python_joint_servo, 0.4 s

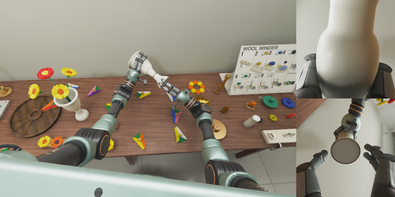R joints 15 -2 58 111 -62 -158, 602 -24 183, 53 82 20, -64 23 73, 91, tips 0 -55 146, 12 54 146, -12 54 146. L joints 25 -5 46 -33 45 21, 720 98 230, 85 -39 36, 38 -3 -93, 45, tips 0 34 143, 12 -24 145, -12 -31 145. Torso joints 788. Base. Camera 124 8 757, 54 6 -84, 12 -99 0
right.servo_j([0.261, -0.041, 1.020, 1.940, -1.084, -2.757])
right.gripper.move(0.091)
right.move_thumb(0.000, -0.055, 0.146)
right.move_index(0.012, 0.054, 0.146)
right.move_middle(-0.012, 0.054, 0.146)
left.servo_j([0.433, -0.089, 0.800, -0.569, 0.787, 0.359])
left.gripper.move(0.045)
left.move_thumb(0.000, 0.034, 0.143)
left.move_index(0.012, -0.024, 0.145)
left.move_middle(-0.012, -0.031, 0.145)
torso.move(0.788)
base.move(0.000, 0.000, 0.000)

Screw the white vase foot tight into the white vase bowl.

right.gripper.move(0.070)
right.move_thumb(0.000, -0.046, 0.145)
right.move_index(0.012, 0.040, 0.146)
right.move_middle(-0.012, 0.040, 0.146)
left.servo_j([0.430, -0.090, 0.808, -0.571, 0.779, 0.367])
left.gripper.move(0.030)
left.move_thumb(0.000, 0.005, 0.135)
left.move_index(0.012, -0.010, 0.142)
left.move_middle(-0.012, -0.002, 0.136)
